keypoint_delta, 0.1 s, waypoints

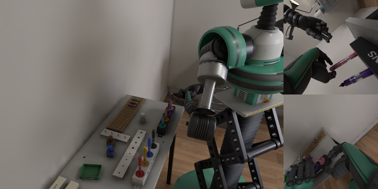R 280 735 1146, -71 29 -64, -52 40 76, 27, tips 15 26 124, 24 68 125, 6 67 125, -10 40 66, -22 39 60. L 186 704 1094, -81 -1 58, -58 2 -81, 11, tips 15 -29 124, 15 -65 126, 6 -44 74, -9 -40 66, -21 -39 59. Base. Camera 840, 0 54 84, 100 0 0

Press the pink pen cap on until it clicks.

R500500500502498497498502503t500499500i500500500m501501500r500500499l500500500 L499473497497502496502503504t500500500i500500500m499500499l500500500 B500500500
